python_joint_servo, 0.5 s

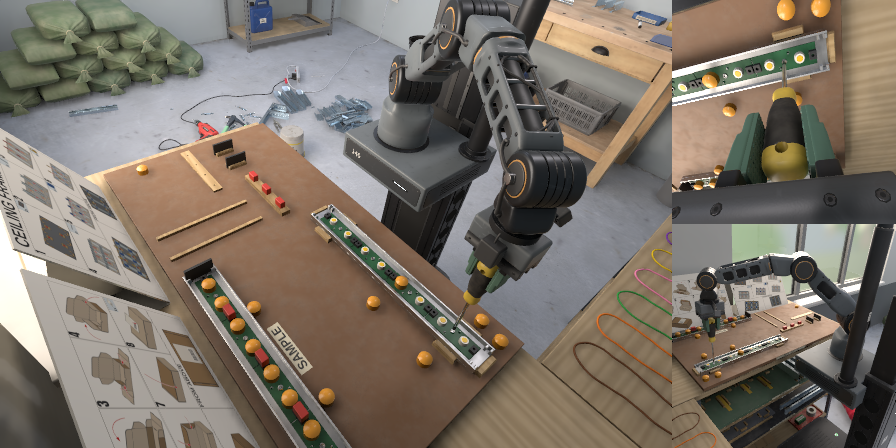R joints -55 43 63 0 74 -122, 392 468 212, 0 0 -100, 6 100 0, 31. Torso joints 540. Base. Camera 850 581 680, -50 -50 -71, -77 64 9
arm.servo_j([-0.953, 0.754, 1.097, 0.002, 1.292, -2.130])
arm.gripper.move(0.031)
torso.move(0.540)
base.move(0.000, 0.000, 0.000)

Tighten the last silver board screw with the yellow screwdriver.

arm.servo_j([-0.952, 0.758, 1.114, 0.002, 1.268, -2.464])
arm.gripper.move(0.021)
